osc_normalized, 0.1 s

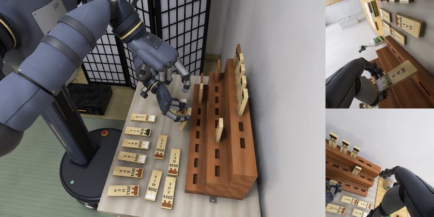R 540 -102 1205, 0 -1 -100, 100 0 0, 96, tips 15 -12 123, 24 105 124, 6 106 125, -10 40 67, -21 39 59. L 568 32 936, 92 17 -36, -18 98 2, 30, tips 15 -24 124, 24 -69 125, 7 -69 125, -10 -42 56, -22 -41 51. Base. Camera 708 -489 1585, -27 60 -76, 93 36 -5

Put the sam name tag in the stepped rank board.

[0.000, 0.000, 0.000, 0.000, 0.000, 0.000, -1.00, 0.000, 0.000, 0.000, 0.000, 0.000, 0.000, 0.000, 0.000, 0.000, 0.000, 0.000, 0.000, 0.000, 0.000, 0.000, 0.077, -0.025, 0.001, 0.016, -0.110, 0.008, 0.68, 0.000, 0.000, 0.000, 0.000, 0.000, 0.000, 0.000, 0.000, 0.000, 0.000, 0.000, 0.000, 0.000, 0.000, 0.000, 0.000, 0.000, 0.000]
